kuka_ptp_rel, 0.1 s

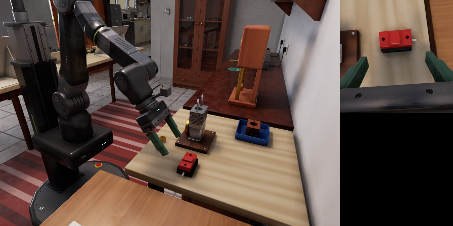R joints 3 25 91 11 29 -17, 619 -71 83, 59 7 -81, 11 -99 0, 95. Torso joints 258. Base. Camera 871 -540 448, -43 78 -45, 87 49 2

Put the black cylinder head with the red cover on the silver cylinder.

PTP_REL {A1 0.09, A2 0.11, A3 -0.09, A4 0.10, A5 0.00, A6 -0.16}
